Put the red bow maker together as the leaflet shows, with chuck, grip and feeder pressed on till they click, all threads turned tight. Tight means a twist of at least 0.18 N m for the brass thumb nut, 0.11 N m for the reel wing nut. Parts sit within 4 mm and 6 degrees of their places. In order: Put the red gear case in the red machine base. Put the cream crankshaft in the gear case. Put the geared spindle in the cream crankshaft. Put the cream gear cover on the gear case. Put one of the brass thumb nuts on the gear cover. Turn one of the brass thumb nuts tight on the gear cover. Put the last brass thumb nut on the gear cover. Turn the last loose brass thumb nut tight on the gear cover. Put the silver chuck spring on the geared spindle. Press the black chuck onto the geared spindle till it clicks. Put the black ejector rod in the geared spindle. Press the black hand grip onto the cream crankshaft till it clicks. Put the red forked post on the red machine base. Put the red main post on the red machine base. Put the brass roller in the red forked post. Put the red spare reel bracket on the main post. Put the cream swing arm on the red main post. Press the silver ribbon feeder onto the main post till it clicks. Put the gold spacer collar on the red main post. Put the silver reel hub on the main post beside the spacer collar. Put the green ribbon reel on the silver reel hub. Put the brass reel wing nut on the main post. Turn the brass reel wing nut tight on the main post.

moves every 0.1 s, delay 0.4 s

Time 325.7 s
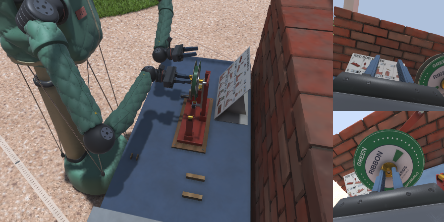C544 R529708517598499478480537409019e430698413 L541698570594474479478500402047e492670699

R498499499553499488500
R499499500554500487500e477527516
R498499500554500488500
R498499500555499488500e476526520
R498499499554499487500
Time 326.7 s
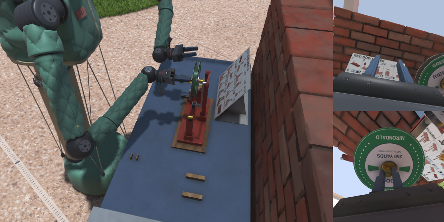C544 R529708517598498478516574565019e405724427 L541698570594474479478500402047e492670699

R498499499554499488500e475523536
R498499500554499488500e475522539
R498499500553499488500e475522543
R499499500555500487500e475521548
R499499499553500488500
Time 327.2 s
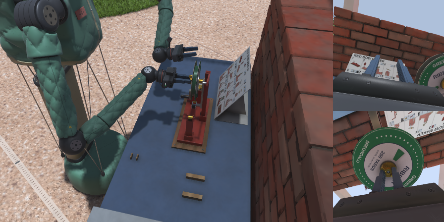C544 R529707517598499478521483596019e390737441 L541698570594474479478500402047e492670699

R498499499553499488500e476517555
R498499500554499487500e476515560
R498498500555499487500
R498498499545500490500e484508557
R498499499524500495500
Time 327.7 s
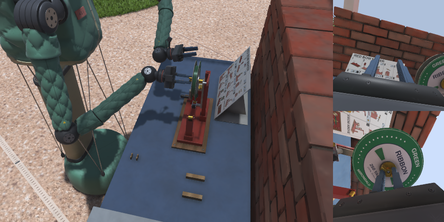C544 R530707517598499478508408539019e375748465 L541698570594474479478500402047e493670699

hold
hold
R499499499499500500537
hold
R499498500
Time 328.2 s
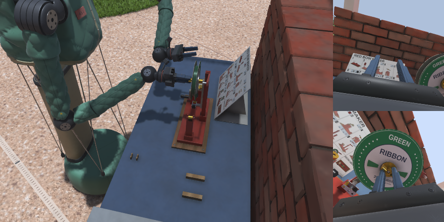C544 R529708517598499478492405469019e364754491 L541698570594474479478499402047e493670699

hold
R499498499498500500500
R499499499480500504500e512497475
R498499499459501509500e523493448
R499499498447501512500e530488434
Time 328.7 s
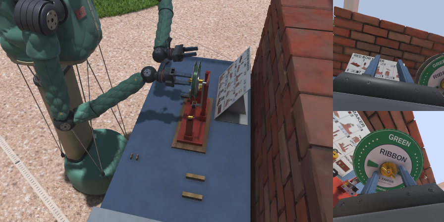C544 R529707517598499478492405470056e364754491 L541698570594474479478500402047e493670699

R499499498446501512500e533485438
R499499499446501512500e533482442
R499499500445501513500
R499498500446501513500e534478453
R498498500444500513500
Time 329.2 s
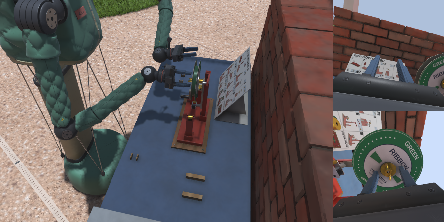C544 R529707517598498478505404529056e371751474 L541698569594474479478500402047e493670699

R499498499445500513500e534474458
R499499499444501513500
R499499499446501512500e533474467
R499499499445501512500
R499498499445501513500e533472472
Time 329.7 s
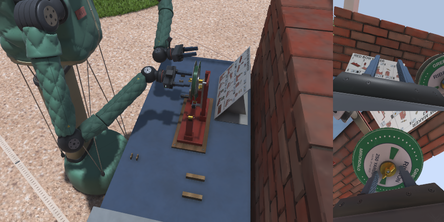C544 R529707517598499478522487597056e390738442 L541698570594474479478500402047e493670699

R499498500446501513500
R499498499445501513500e531472477
R499499500448500512500
R499498499465500508500
hold
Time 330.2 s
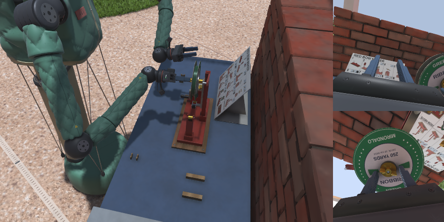C544 R529707517597498478515579560056e405724426 L541698570594474479478500402047e492670699

hold
R498499500500500500500
hold
hold
R499499499500500500463
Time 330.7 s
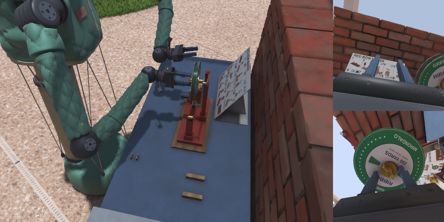C544 R529707517598499478505599514056e412717421 L541698570594474479478500402047e492670699

hold
hold
hold
hold
hold
R499498499503500499500
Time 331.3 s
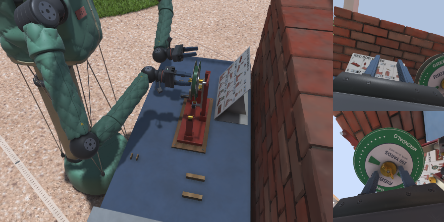C544 R529708517598499478504599513044e412717421 L541698570594474479478500402047e492670699

R499498499519500496500e495507506
R499499500537499492500
R498499500546499489500e480522518
R498498500550500488500
R498498499550500488500e478524523
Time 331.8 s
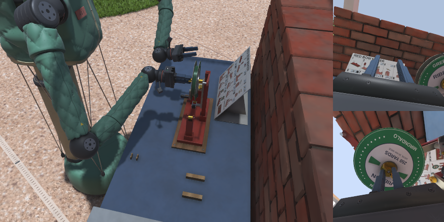C544 R529707517598499478506598518019e412717421 L541698570594474479478500402047e492670699

R498499499547499489500
R498499499531499493500
R498499499513500497500
R499499500
hold
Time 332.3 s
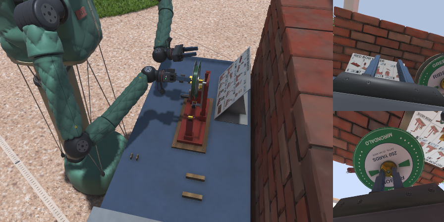C544 R529707517597498478520549585020e401728430 L541698570594474479478500402047e492670699

R499499500502500500525
hold
hold
hold
R497499500
R489499501
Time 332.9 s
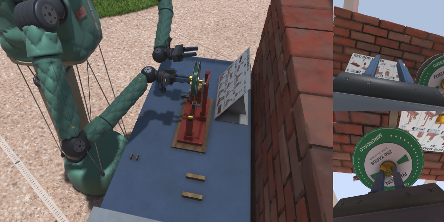C544 R529707517597498478522532592023e396732434 L541698570594474479478500402047e493670699

R478499504e492500498
R466499507e484501497
R457498509e478504498
R456499509e476505500
R461498508e479504500
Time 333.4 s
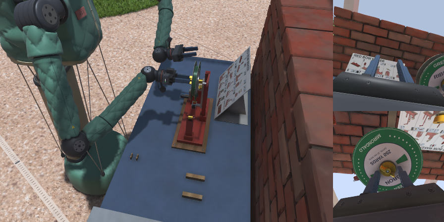C544 R527708518597499478522531593048e394733434 L541698570594474479478500402047e493670699

R470499506e484502500
R478500504e489502500
R489499501
R495499500
hold
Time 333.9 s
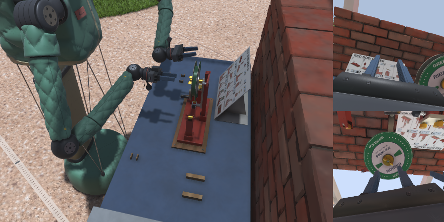C544 R506707523598499478521531593048e382734434 L541698570594474479478500402047e492670699

hold
hold
hold
hold
hold
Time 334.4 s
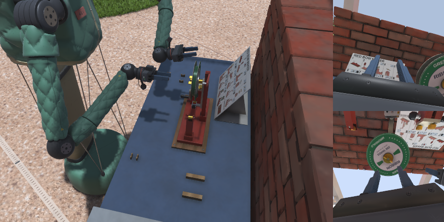C544 R503708523597499478522531593048e380735434 L541698570594474479478500402047e493670699

hold
hold
hold
hold
hold
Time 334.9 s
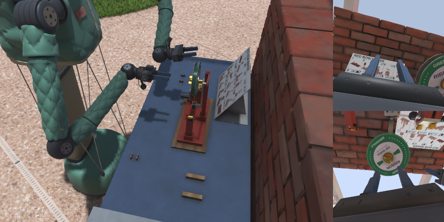C544 R503708523597499478522531593048e380735434 L541698570594474479478500402047e493670699

done
